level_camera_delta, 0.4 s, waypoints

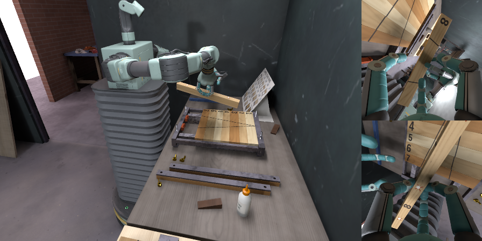R 125 393 1034, 2 91 42, -47 38 -80, 14, tips 0 -23 147, 8 9 142, -5 9 143. L 167 390 1137, -4 43 -90, 85 -45 -25, 73, tips 0 45 147, 39 -22 146, -39 -22 146. Base. Camera 663, -1 48 88, 100 3 0

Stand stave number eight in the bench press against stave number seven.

R535514542506458479486t500519492i492490494m507484492 L500500500500500500501t500500500i500500500m500500500 B500500500
